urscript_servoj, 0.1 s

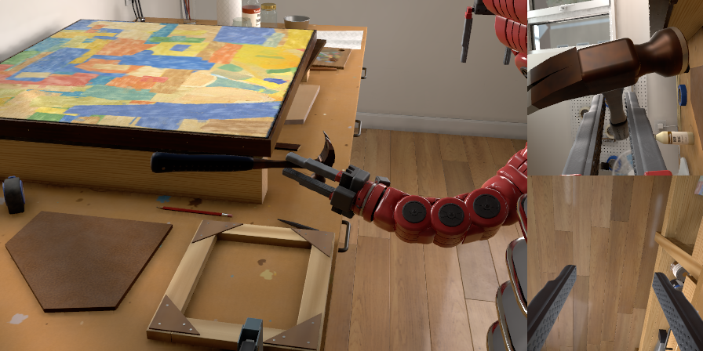R joints 2 33 -20 1 5 -34 39, 638 107 296, 0 0 -100, 0 100 0, 80. L joints 116 -15 -8 28 109 -21 -39, 223 481 201, 31 93 20, 4 20 -98, 20. Torso joints 802. Camera -737 353 698, 87 16 -47, 18 -98 0
servoj([0.0313, 0.5720, -0.3462, 0.0260, 0.0930, -0.5958, 0.6770]) # right
rq_move(0) # right
servoj([2.0285, -0.2666, -0.1391, 0.4825, 1.8942, -0.3596, -0.6821]) # left
rq_move(190) # left
set_torso([0.802])

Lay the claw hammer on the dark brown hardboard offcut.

servoj([0.0348, 0.5716, -0.3485, 0.0266, 0.0931, -0.5960, 0.6781]) # right
servoj([2.0301, -0.2661, -0.1396, 0.4824, 1.8982, -0.3613, -0.6828]) # left
rq_move(255) # left
